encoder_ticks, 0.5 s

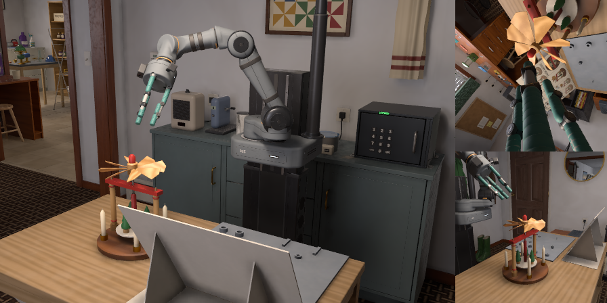R joints -46 105 21 81 25 82 -21, 571 -148 378, 70 18 -69, -66 -17 -73, 40. Torso joints 762. Base. Camera 1651 778 675, -83 -48 -27, -51 86 2
1520,3241,2285,2973,2327,2981,1812,40,762,0,0,2048

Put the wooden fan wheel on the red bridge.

done
